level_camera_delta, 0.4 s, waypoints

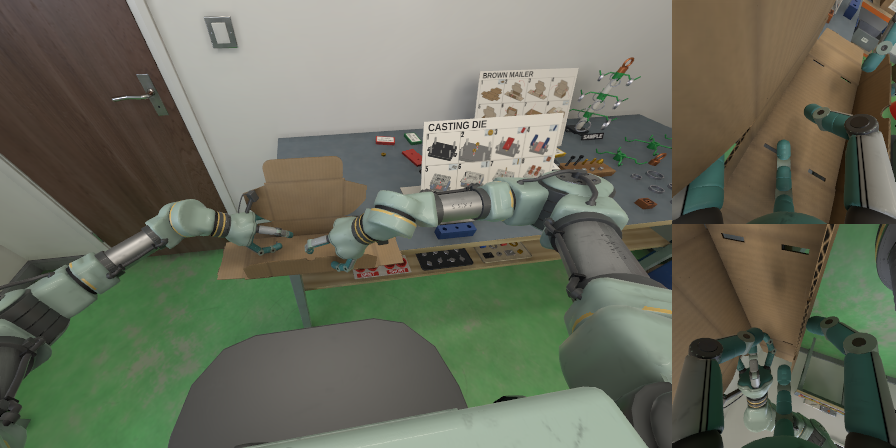R -29 481 345, -55 80 25, -33 7 -94, 59, tips 0 -35 146, 41 12 148, -30 18 147. L -153 520 427, 74 60 30, 66 -60 -45, 52, tips 0 34 147, 30 -17 146, -29 -17 147. Base. Head -8 48. Camera 560, 0 74 67, 100 0 0

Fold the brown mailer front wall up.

R576471502490508502496t500500500i491502499m500500500 L499517499503501499527t500500500i495507498m471459494 B500500500
